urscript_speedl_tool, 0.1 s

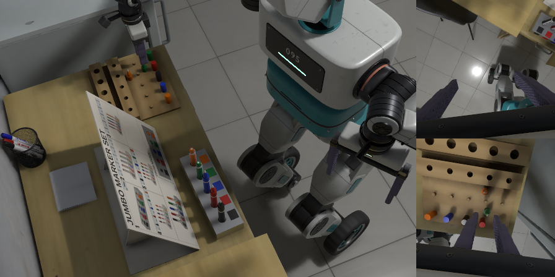R -288 1314 1176, 0 100 0, -36 0 93, 34. L 269 1092 584, 0 100 0, -84 0 54, 128. Base. Camera 1398, -5 84 55, 100 6 0

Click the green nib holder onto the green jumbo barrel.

speedl(in_tool([-0.004, 0.008, 0.003, 0.00, 0.00, 0.00]), a=5) # right
rq_move(188) # right
speedl(in_tool([0.000, 0.000, 0.000, 0.00, 0.00, 0.00]), a=5) # left
rq_move(0) # left
set_base([0.000, 0.000, 0.00])
